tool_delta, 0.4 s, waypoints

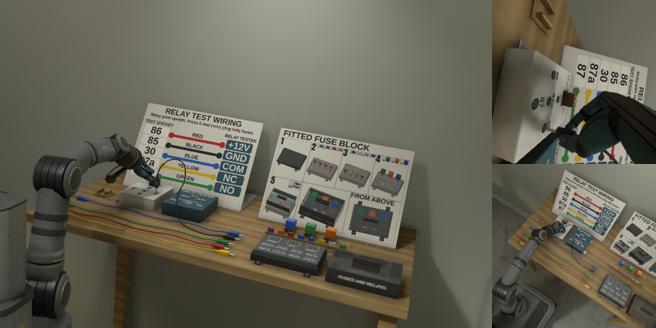R -216 559 1655, 70 68 19, -21 -6 98, 2, tips 13 28 104, 14 47 105, 6 38 52. Base. Camera 640, 3 27 96, 99 -11 0

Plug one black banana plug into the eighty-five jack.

R506499506500499500498t502511497i501489496m500500501 B500500500
